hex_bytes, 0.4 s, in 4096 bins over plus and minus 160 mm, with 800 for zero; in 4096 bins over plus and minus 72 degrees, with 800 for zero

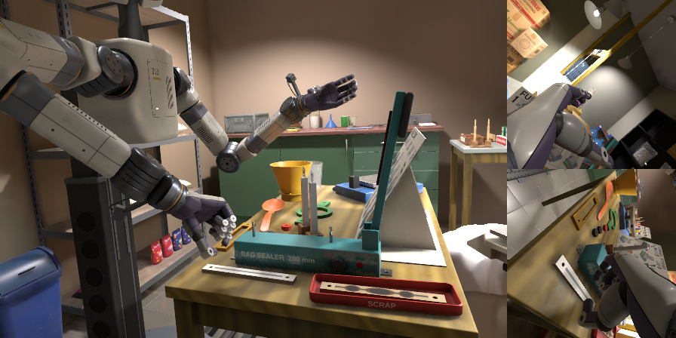R -74 262 653, 51 83 -21, 37 0 93, 20, tips 17 22 106, 17 71 107, 7 44 74, -10 40 66, -21 39 60. L 220 -63 1013, -7 -12 -99, -97 22 4, 96, tips 15 12 123, 21 -106 124, 4 -106 125, -13 -107 122, -28 -104 102. Base. Camera 317, -1 16 99, 100 6 0

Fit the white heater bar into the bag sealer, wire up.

8F68597D780E7F0801CB6800800800800800800800800800800800800800800800800800800800800800000800800800800800800800800800800800800800800800800800800
